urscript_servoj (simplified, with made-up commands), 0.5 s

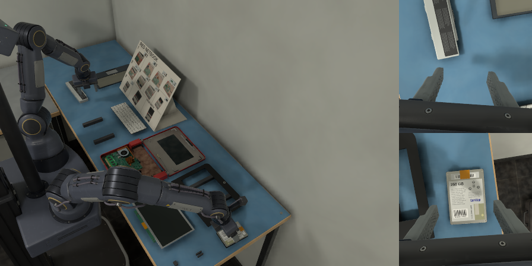R joints 55 35 23 78 -23 41 -26, 503 -553 56, 36 -2 -93, -6 -100 0, 84. L joints -21 16 -57 116 -29 30 66, 363 458 92, 12 31 -94, 97 -24 5, 66. Torso joints 480. Base. Camera -8 -1016 1160, 44 58 -68, 83 -56 5
right: servoj([0.9543, 0.6028, 0.3940, 1.3681, -0.3947, 0.7194, -0.4574])
right: rq_move(61)
left: servoj([-0.3727, 0.2815, -0.9954, 2.0297, -0.5023, 0.5265, 1.1451])
left: rq_move(102)
set_torso([0.480])
set_base([0.000, 0.000, 0.0000])

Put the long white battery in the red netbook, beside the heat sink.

left: servoj([0.0710, 0.4419, -0.8798, 1.7593, -0.2467, 0.5740, 0.9711])
set_base([0.000, 0.000, 0.0001])
